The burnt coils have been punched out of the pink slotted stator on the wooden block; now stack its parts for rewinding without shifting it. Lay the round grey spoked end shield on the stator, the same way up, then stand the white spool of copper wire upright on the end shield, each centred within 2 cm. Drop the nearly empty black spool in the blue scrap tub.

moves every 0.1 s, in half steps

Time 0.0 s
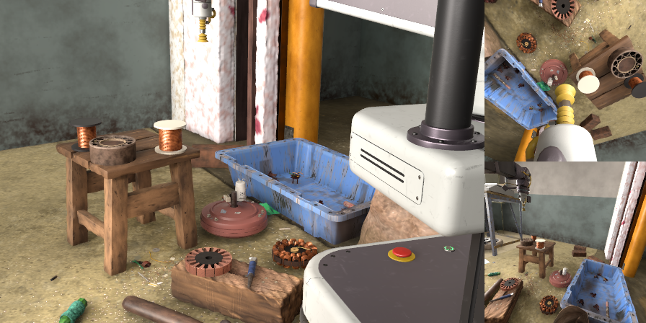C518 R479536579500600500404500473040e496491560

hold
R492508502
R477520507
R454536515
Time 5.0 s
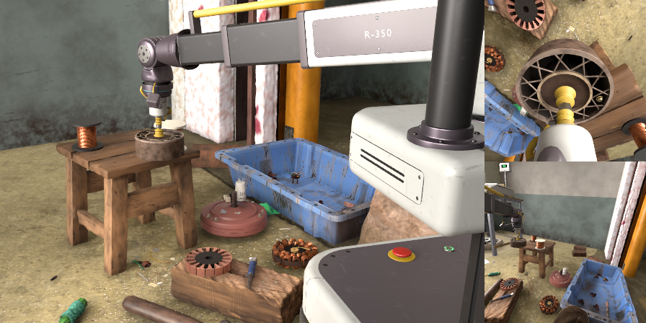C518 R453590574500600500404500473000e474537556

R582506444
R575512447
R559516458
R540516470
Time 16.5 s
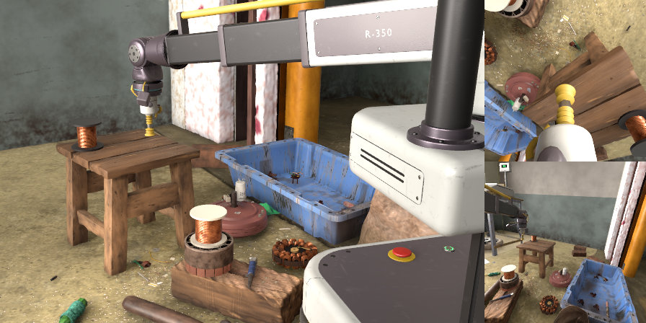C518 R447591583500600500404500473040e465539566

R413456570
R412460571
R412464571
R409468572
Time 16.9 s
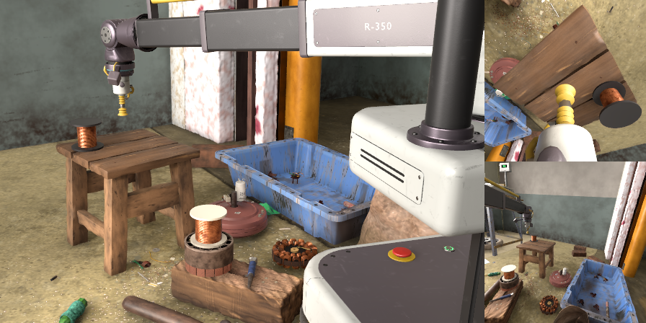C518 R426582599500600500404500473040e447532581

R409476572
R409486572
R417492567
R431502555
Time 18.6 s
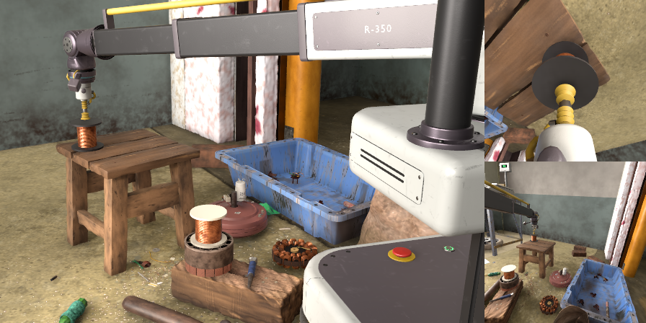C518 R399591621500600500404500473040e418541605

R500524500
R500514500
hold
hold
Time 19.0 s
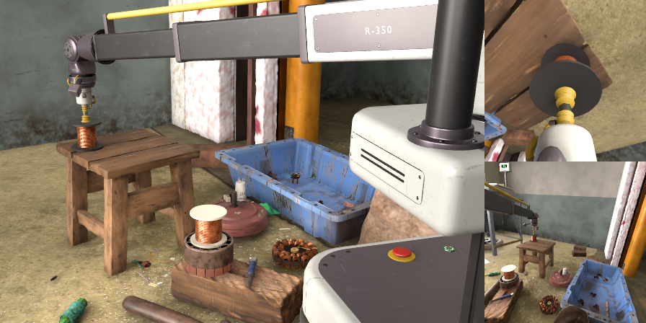C518 R399594621500600500404500473000e418543605

hold
hold
R502490501
R505472503
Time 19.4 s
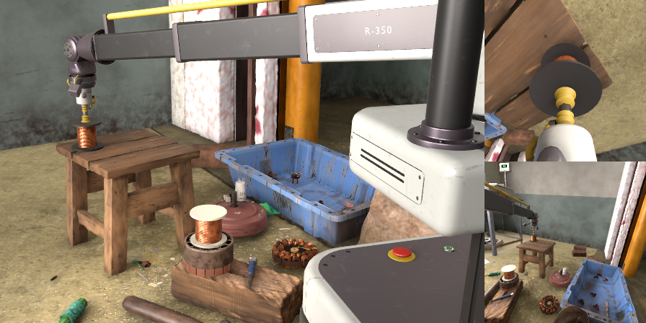C518 R399594621500600500404500473000e418543605

R516454509
R524450514
R519464511
hold
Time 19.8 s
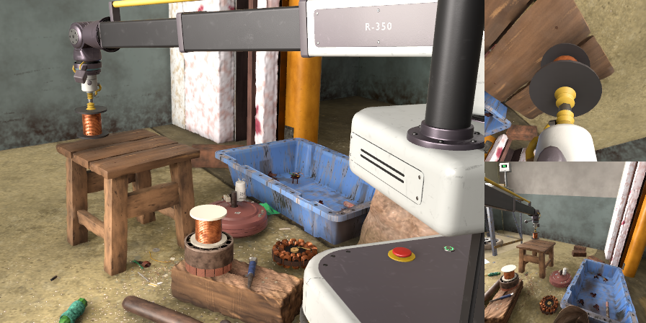C518 R403586624500600500404500473000e422535607

hold
R500498500
hold
R510496506
R529494514
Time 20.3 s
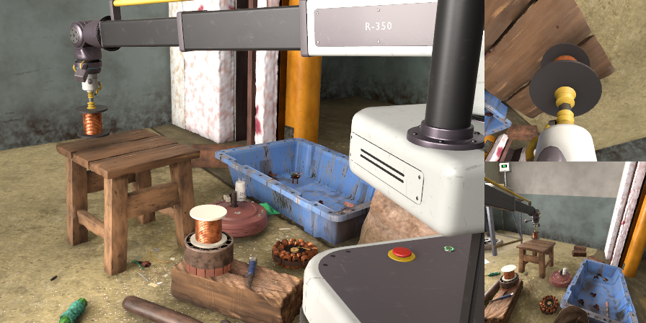C518 R404586624500600500404500473000e422535607

R553492529
R574490541
R590490552
R598490555
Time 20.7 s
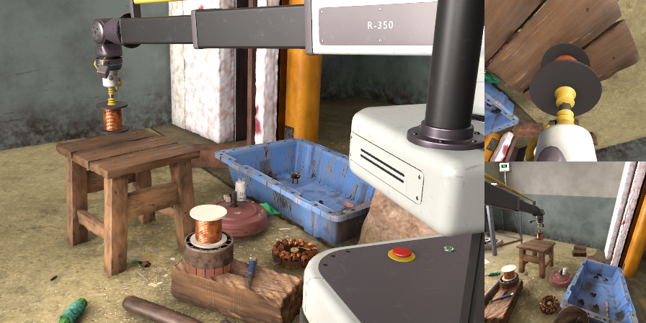C518 R418584631500600500404500473000e435534613

R603492558
R603494558
R601496557
R601498557
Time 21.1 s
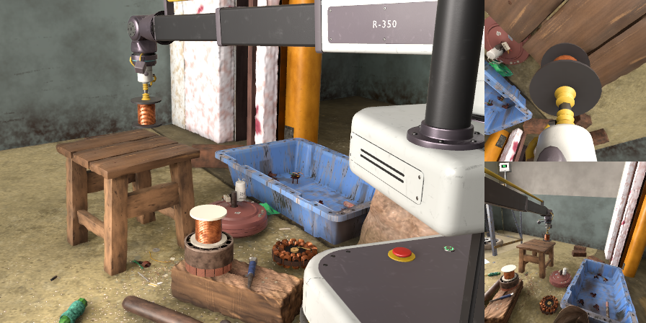C518 R439583643500600500404500473000e454533624

R601500557
R602504560
R600506559
R601508557
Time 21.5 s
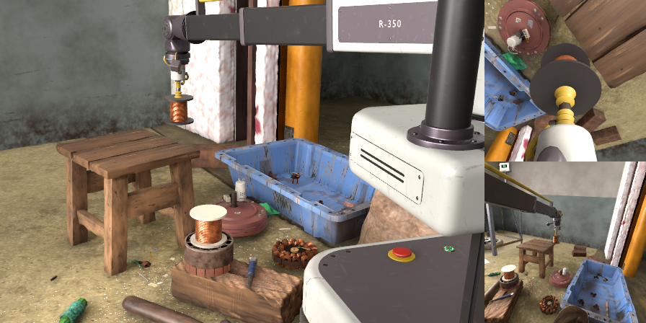C518 R459584655500600500404500473000e473534634

R601512557
R599516556
R599518556
R599520556
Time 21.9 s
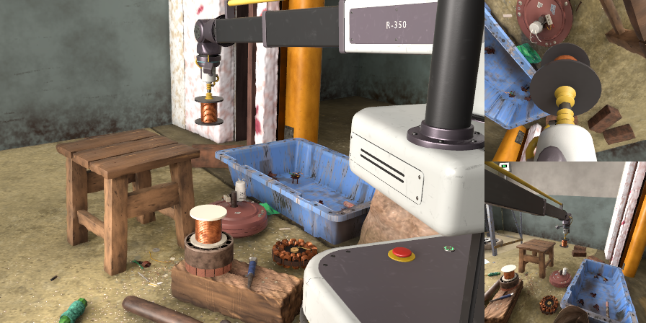C518 R480588666500600500404500473000e492537644

R597526557
R597530557
R594536553
R594540553
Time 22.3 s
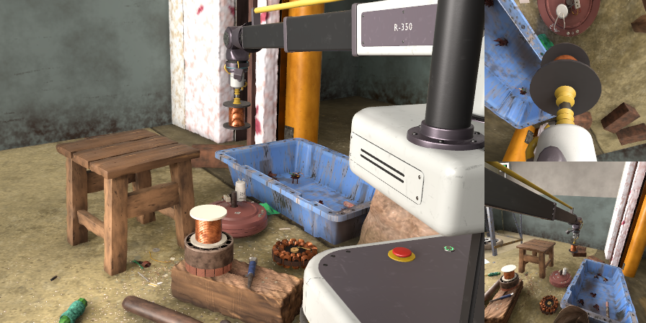C518 R500594678500600500404500473000e510542654

R593546552
R590550552
R586560548
R582566546
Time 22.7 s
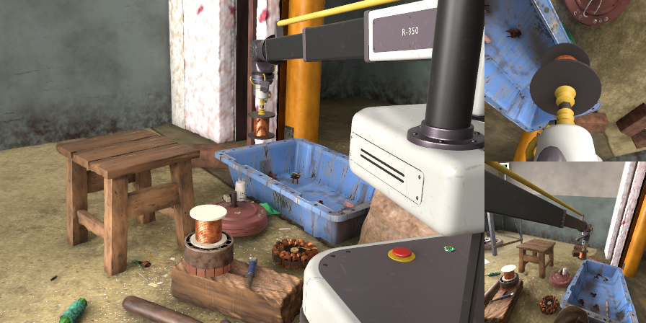C518 R517603687500600500404500473000e526553664

R579572544
R571578541
R566588538
R557590533
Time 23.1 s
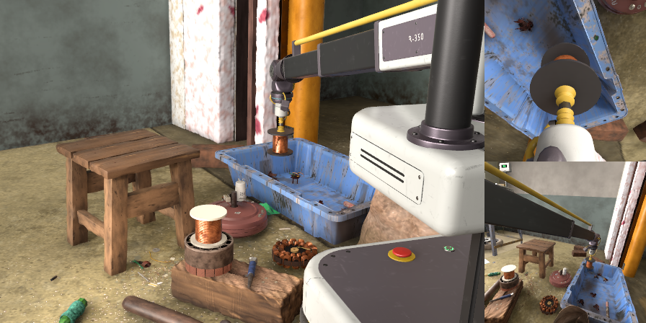C518 R534622696500600500404500473000e540567673

R551598528
R542602523
R533608519
R522608513
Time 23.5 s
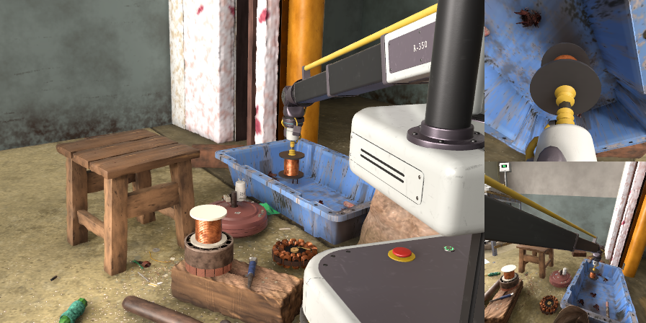C518 R543643701500600500404500473000e548587678

R514596508
R509578505
R503554502
R500536500
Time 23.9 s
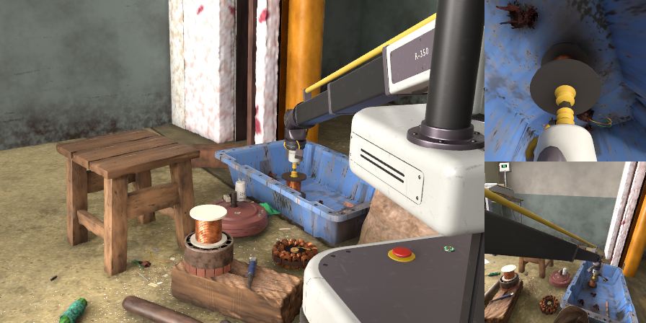C518 R545660702500600500404500473000e550603679

R500520500500500500530
hold
hold
hold
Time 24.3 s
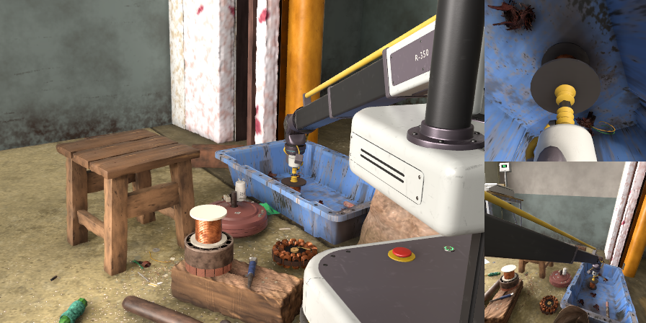C518 R545663703500600500404500473040e549605680

hold
hold
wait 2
R500482500
R500458500
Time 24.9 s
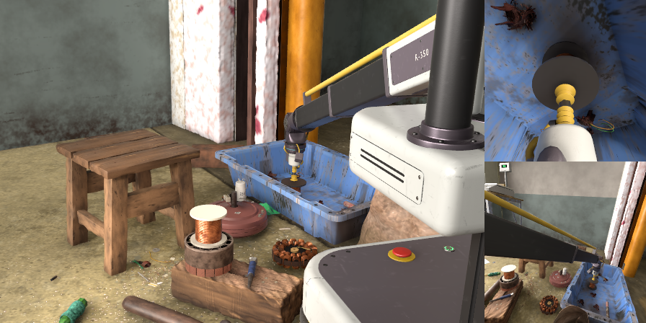C518 R545661702500600500404500473040e549604680

R500424500
R500402500
R500386500
R500388500
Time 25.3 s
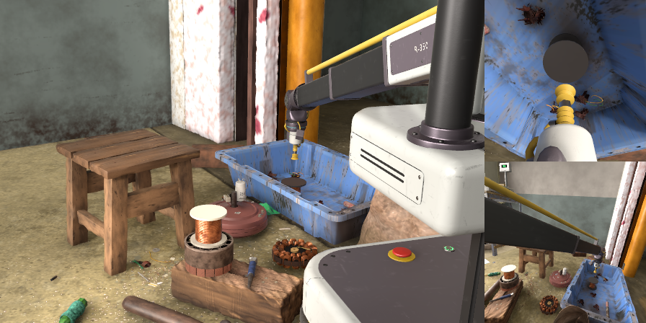C518 R545641702500600500404500473040e550588679

R500408500
R500436500
R500468500
hold
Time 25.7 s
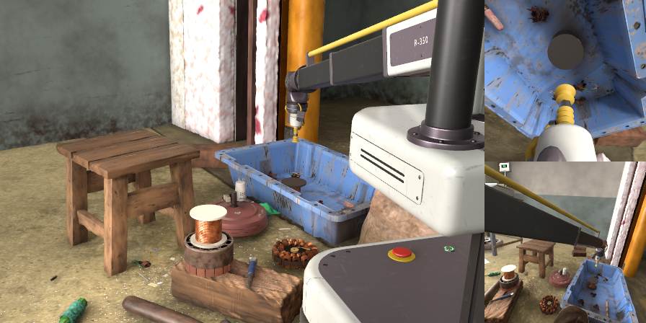C518 R545629702500600500404500473040e550574679

hold
hold
hold
hold
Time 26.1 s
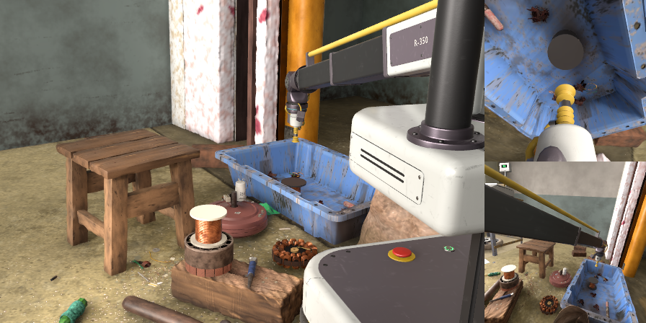C518 R545629702500600500404500473040e550574679

hold
hold
hold
